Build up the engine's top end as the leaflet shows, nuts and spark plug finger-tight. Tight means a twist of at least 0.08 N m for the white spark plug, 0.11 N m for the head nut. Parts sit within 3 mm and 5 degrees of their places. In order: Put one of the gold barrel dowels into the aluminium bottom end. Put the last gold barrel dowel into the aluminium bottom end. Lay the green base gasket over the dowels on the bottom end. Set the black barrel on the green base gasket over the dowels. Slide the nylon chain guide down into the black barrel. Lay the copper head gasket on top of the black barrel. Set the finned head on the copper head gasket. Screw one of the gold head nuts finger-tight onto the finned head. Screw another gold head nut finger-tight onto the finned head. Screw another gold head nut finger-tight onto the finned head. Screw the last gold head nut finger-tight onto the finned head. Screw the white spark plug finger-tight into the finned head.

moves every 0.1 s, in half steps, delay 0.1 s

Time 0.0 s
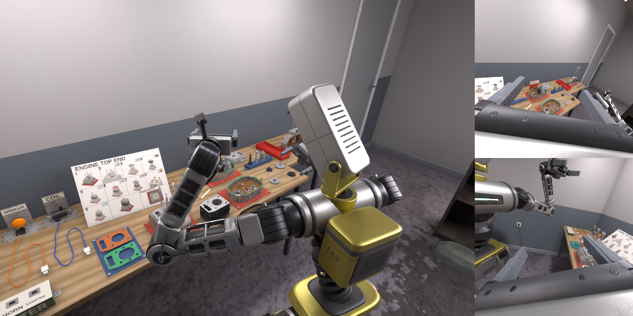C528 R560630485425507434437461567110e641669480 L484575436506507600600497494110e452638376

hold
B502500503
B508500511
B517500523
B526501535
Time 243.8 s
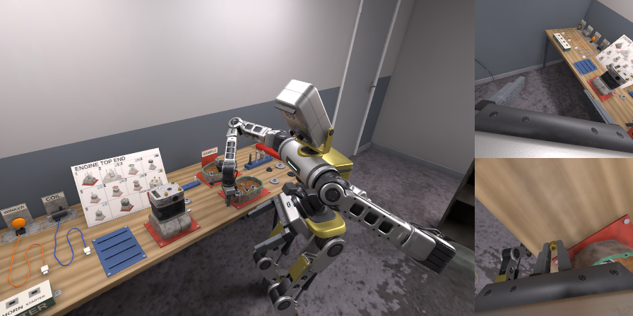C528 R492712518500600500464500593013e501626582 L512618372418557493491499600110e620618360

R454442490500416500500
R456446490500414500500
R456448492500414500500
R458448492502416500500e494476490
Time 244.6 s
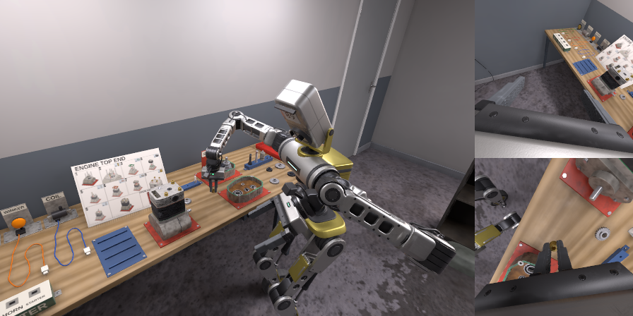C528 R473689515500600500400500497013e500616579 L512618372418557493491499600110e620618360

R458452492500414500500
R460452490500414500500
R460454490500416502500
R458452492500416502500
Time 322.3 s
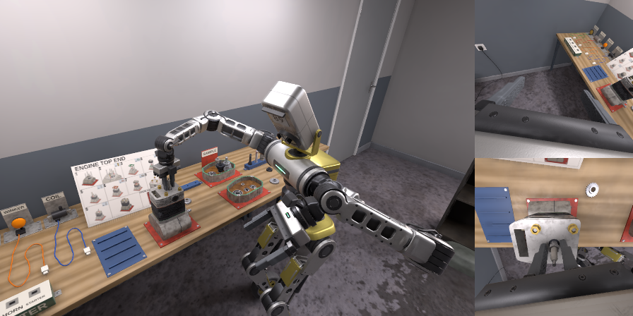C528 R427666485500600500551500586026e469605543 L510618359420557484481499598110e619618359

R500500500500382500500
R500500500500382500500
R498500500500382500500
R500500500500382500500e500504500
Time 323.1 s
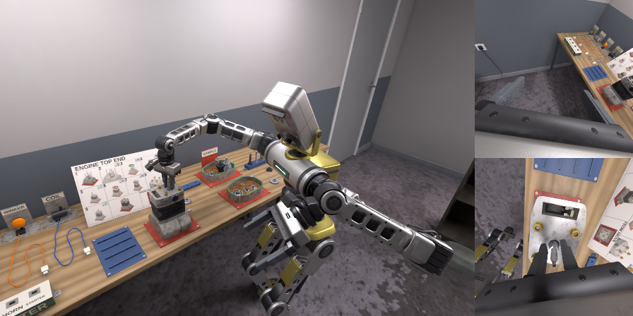C528 R427666485500600500406500535026e468609544 L510618359420558484481499598110e618619359

R500500500500382500500e500504502
R500500500500382500500
R500500500500382500500
R500502500500382502500
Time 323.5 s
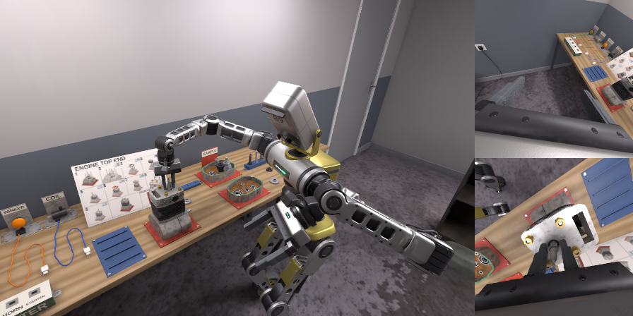C528 R427666485500600500413500451026e468611544 L510618359420558484481499598110e618619359

R500500500500382502500
R500500500502382500500e500500498
R500500500502382500500
R500500500500408500500
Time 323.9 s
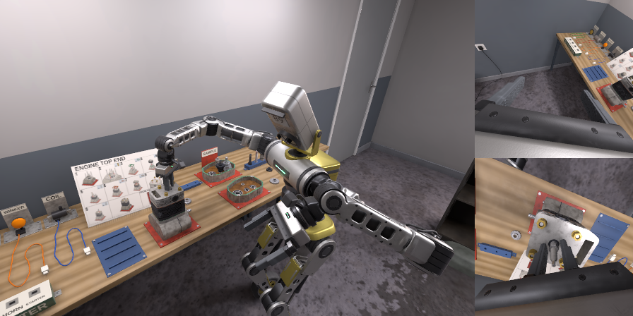C528 R427666485500600500482500402026e468612544 L510618359420558484481499598110e618619359

R500500500500454500500
hold
hold
hold
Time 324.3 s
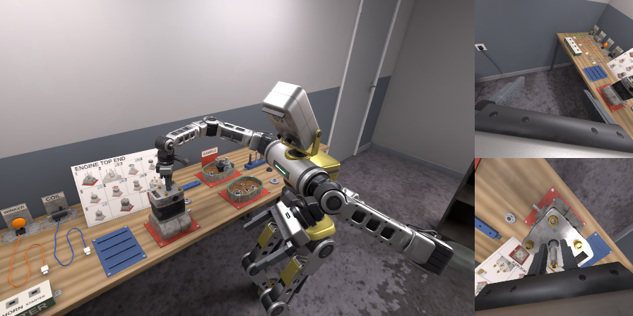C528 R427666485500600500513500401026e468613544 L510618359420558484481499598110e618619359

R500500500500500500474
hold
hold
hold
R500500500500526500500
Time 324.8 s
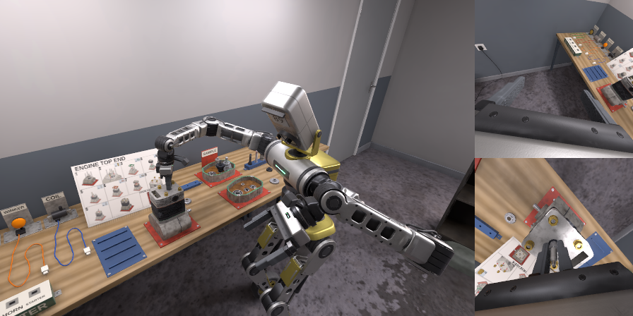C528 R427666485500600500513500401015e468613544 L510618359420558484481499598110e618619359

R500500500500570500500
R500500500500600500500
R500500500500610500500e502490500
R500500500498612500500
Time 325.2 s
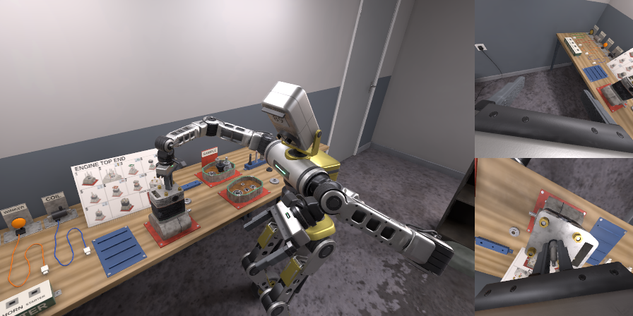C528 R427666485500600500470500405015e468613544 L510618359420558484481499598110e618619359

R500500500498612500500
R500500500500612500500
R500500498500612500500
R500500498498614500500e502488498
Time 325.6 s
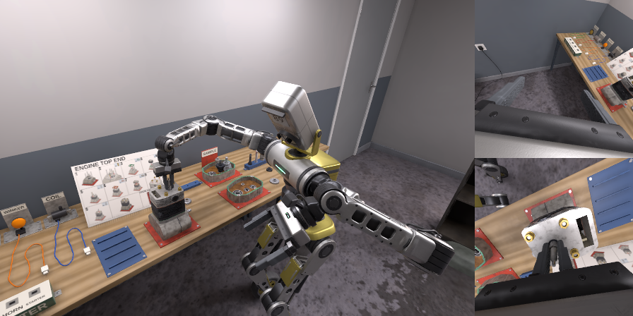C528 R427666485500600500410500457015e468611544 L510618359420558484481499598110e619618359

R500500498498614500500
R500500500500612500500
R500500500500612500500
R500500498500612500500
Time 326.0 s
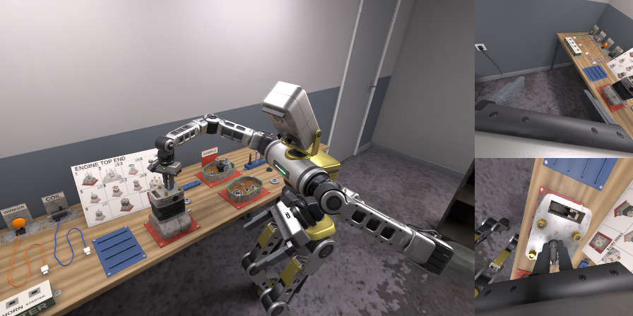C528 R427666485500600500408500538015e468609544 L510618359420558484481499598110e619619359

R500500498500612500500
R500500498498612500500e504486500
R500500500498612500500
R498500500500612500500
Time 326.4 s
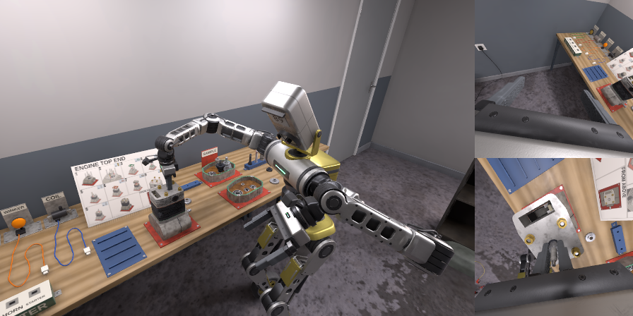C528 R427666485500600500465500594015e469608544 L510618359420558484481499598110e619618359

R498500500500612500500
R498500500500614500500
R498500500500614500500
R500500500500588500500e504488498
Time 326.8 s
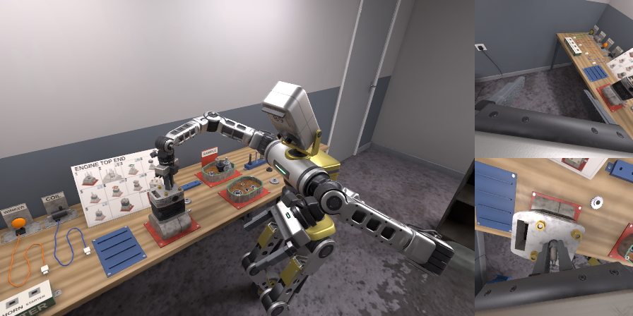C528 R427666485500600500546500589015e469606543 L510618359420558484481499598110e619618359

R500500500500544500500
hold
hold
R500500500500544500500
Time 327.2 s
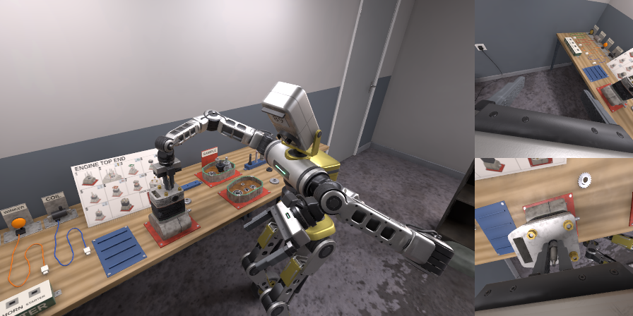C528 R427666485500600500577500563015e469604543 L510618359420558484481499598110e618619359

R500500500500588500500
R500500500498606500500
R500500500498602500500
R500500500500566500500
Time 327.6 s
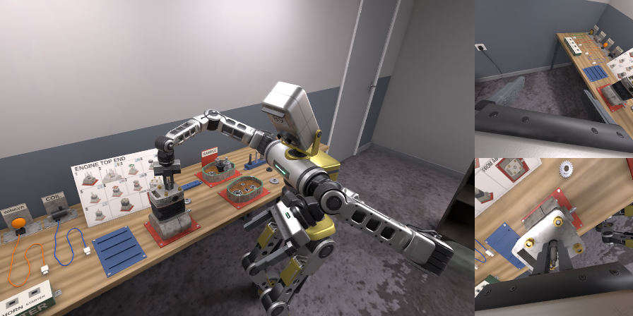C528 R427666485500600500598500518015e470603543 L510618359420558484481499598110e618619359

R500500500500526500500
R500500500500506500500
hold
R500500500500502500511
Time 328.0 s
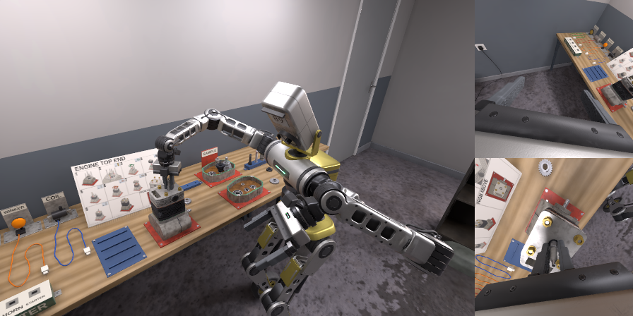C528 R427666485500600500599500489017e470603542 L510618359420558484481499598110e618619359

hold
hold
hold
R500494500
R500468500
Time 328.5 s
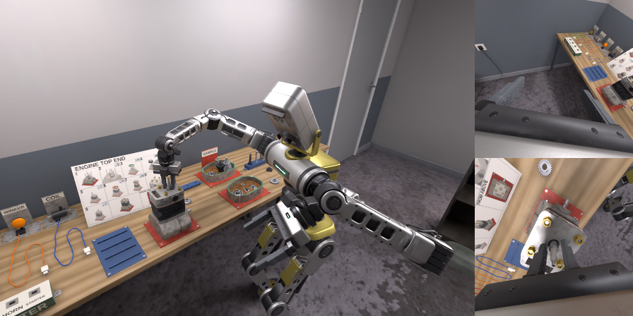C528 R427666485500600500599500489028e470603542 L510618359420558484481499598110e618619359

R500440500e508472494
R500426500e512464493
R502428502502496500500
R509444516510476498500
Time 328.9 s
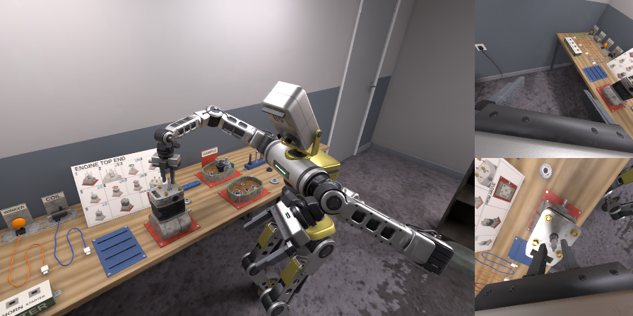C528 R427656485499600500599500489028e471598542 L510618359420557484481499598110e618619359

R517458529520454501500
R520464537526442503500
R522466541526438505500
R520468541526436509500
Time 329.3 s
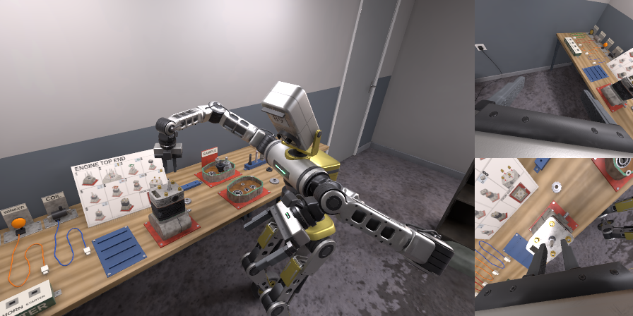C528 R430645490497599512599501517028e474593542 L510618359420558484481499598110e618619359

R518468541526436511500
R514468537523436515500
R512470537521436517500
R513470535519436519500
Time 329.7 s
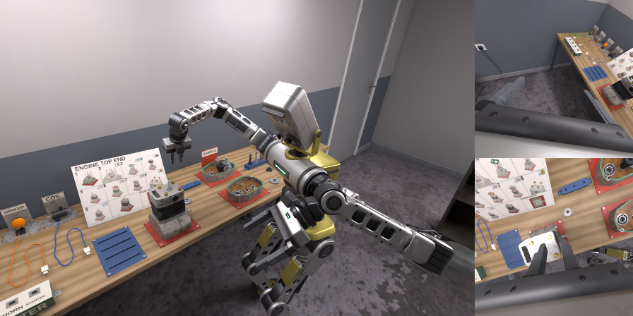C528 R434638498480595525579501561028e478589549 L510618359420558485481499598110e618619359

R513470533517436523500e533498563
R511470528513434525500e537508572
R511470528511434524500
R511470528507436524500
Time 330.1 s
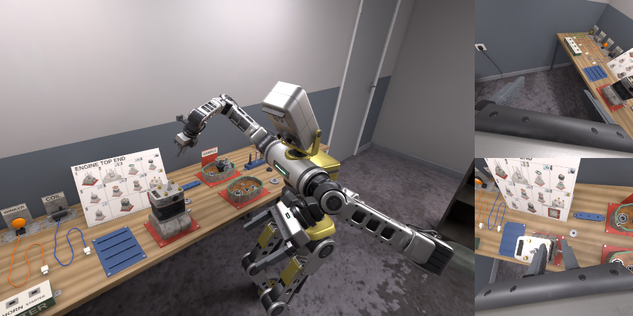C528 R437632505454586520541501591028e485590562 L510618359420558485481499598110e618619359

R513470527505436526500
R513472527501436528500
R513472527499436528500
R513472529495436526500
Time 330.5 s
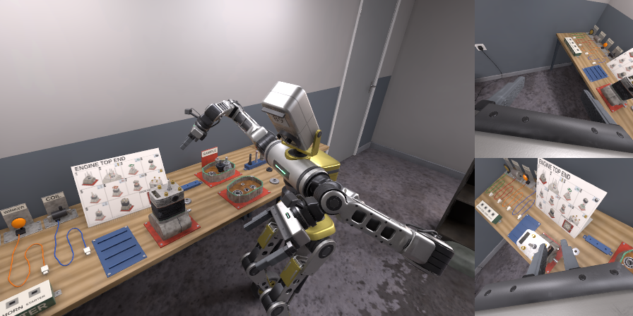C528 R439625511433574495494501600028e495603581 L510618359420558485481499598110e618619359

R513472529493438524500
R511478524491446520500
R507484518491458516500
R502492510496476510500
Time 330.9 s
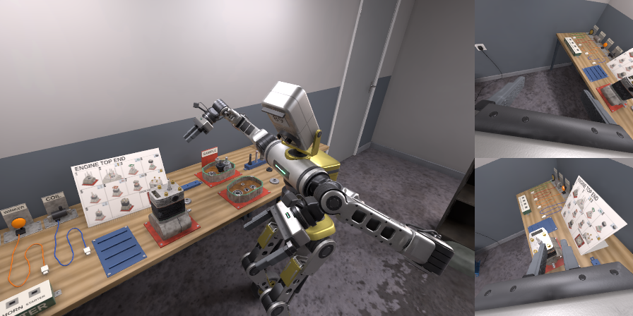C528 R442620517431561461452500587028e506625593 L510618360420558485481499598110e618619359

R500498502
hold
hold
hold
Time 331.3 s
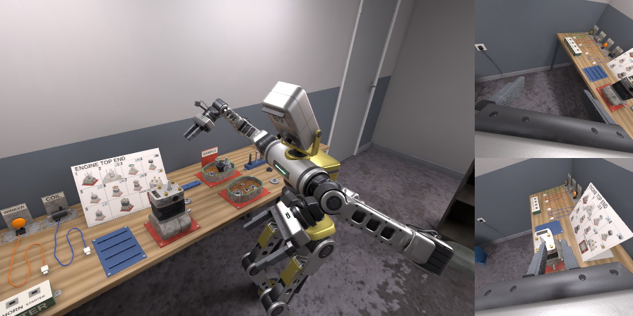C528 R443618518433557453442500582028e509630594 L510618359420558484481499598110e618619359

hold
hold
R500502498
hold
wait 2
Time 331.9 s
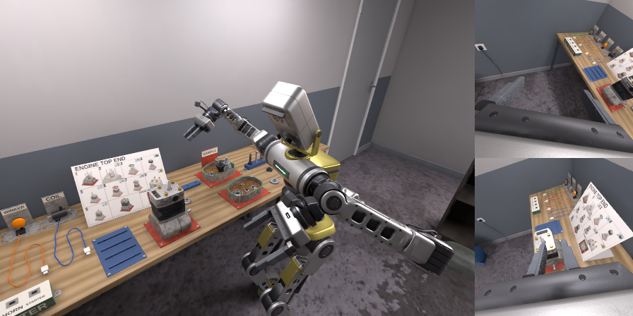C528 R443619518433557453443500582028e509630594 L510618359420558484481499598110e618619359

hold
hold
hold
hold
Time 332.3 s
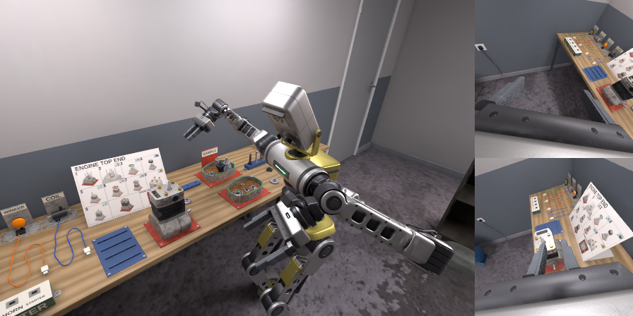C528 R443619518433557453443500582028e509630594 L510618359420558484481499598110e618619359

hold
hold
hold
hold
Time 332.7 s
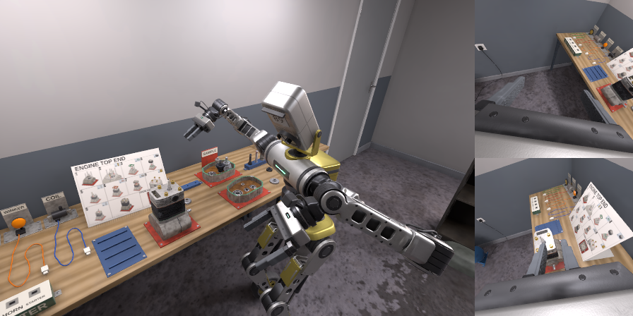C528 R443619518433557453443500582028e509630594 L510618359420558484481499598110e618619359

done
